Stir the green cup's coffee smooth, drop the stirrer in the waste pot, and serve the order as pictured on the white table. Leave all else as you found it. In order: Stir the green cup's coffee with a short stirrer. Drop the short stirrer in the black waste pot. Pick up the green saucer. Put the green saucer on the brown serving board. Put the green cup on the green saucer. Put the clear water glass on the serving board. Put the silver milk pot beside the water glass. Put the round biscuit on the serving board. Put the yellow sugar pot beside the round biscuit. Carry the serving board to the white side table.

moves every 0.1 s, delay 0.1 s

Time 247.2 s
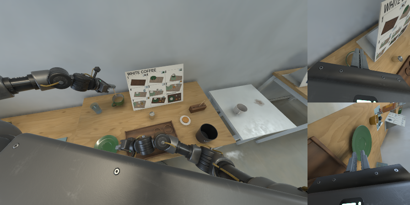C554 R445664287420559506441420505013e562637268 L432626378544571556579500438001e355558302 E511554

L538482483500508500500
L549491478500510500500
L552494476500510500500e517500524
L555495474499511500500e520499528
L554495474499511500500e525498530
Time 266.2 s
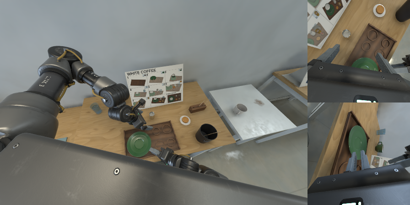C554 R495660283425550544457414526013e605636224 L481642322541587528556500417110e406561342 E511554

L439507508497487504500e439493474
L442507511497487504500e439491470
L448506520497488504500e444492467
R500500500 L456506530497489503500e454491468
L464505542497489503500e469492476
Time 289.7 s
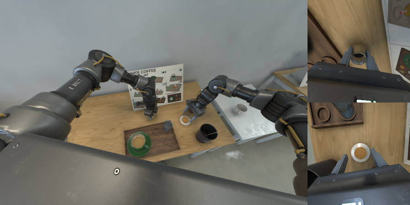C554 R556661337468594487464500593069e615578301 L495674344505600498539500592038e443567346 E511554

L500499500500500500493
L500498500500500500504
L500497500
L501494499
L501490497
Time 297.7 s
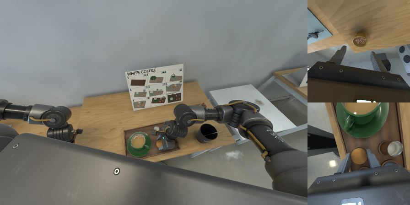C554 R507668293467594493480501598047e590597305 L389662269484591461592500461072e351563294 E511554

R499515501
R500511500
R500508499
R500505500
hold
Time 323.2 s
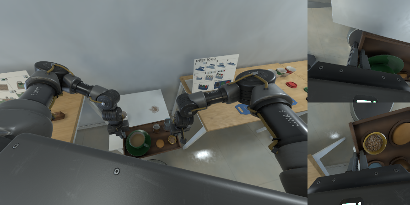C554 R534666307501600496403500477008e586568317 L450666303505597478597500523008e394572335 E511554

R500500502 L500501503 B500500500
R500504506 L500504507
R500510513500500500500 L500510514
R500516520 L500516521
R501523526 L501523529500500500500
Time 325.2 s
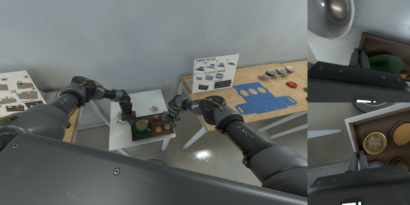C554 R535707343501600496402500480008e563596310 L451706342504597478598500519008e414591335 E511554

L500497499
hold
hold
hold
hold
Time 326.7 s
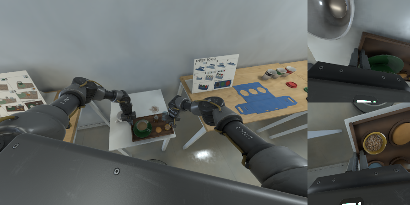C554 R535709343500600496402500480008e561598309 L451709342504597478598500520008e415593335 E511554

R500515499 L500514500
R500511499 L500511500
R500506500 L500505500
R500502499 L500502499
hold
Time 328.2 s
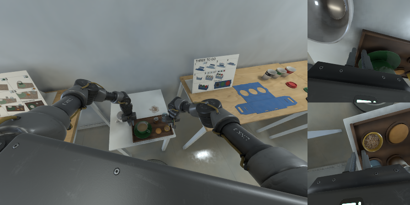C554 R535707343501600496402500480018e564596310 L451707342505598479598500520018e414592335 E511554

R509459483 L492468489
R512457476e546467509 L485467480
R514458473 L480466473
R513468476 L478467470
R509479483 L478470471e467478492
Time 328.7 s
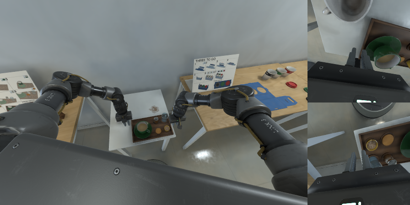C554 R541686332501600497402500480018e585582314 L442689331505598479598500520018e397581334 E511554

R504490492 L484478478
L489485485
L494493493
hold
R500500499
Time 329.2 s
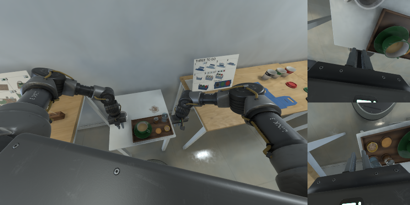C554 R542685331501600496402500480018e587580314 L438684326505598479598500520018e389576331 E511554

hold
hold
hold
hold
R500500501 L500501500
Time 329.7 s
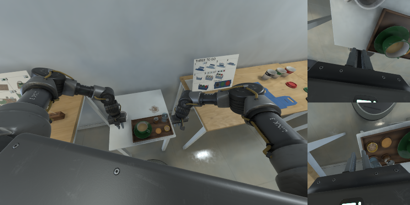C554 R542685331501600496402500480018e587580314 L438684326505598478598500520018e389576331 E511554

hold
hold
hold
hold
hold
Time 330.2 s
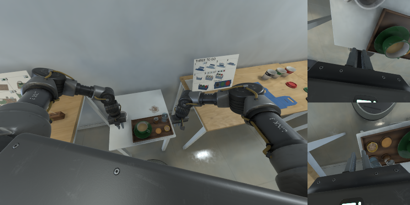C554 R542685331501600496402500480018e587580314 L438684326505598478598500520018e389576331 E511554

R500500500
hold
hold
hold
hold
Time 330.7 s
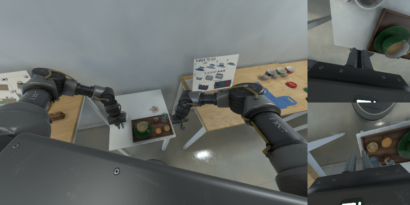C554 R542685331501600496402500480018e587580314 L438684326505598478598500520018e389576331 E511554

hold
hold
hold
hold
hold
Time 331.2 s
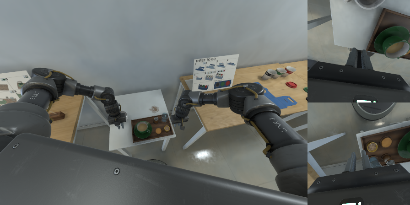C554 R542685331501600496402500480018e587580314 L438684326505598478598500520018e389576331 E511554

done
